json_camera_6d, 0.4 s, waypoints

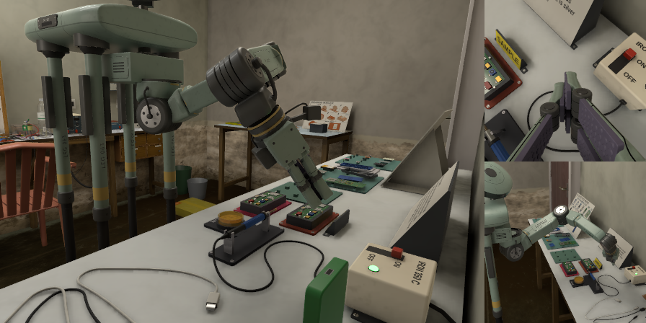R 132 58 553, 58 76 30, 21 22 -95, 0. Base. Camera 289, 3 -98 -21
{"arm": {"position": [0.132, 0.058, 0.553], "rotation": [0.787, -0.617, 0.031, 0.210, 0.219, -0.953], "gripper": 0.000}, "base": [0.000, 0.000, 0.000]}

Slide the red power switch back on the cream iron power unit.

{"arm": {"position": [0.201, 0.072, 0.500], "rotation": [0.866, -0.377, -0.329, -0.274, 0.192, -0.942], "gripper": 0.000}, "base": [0.000, 0.000, 0.000]}
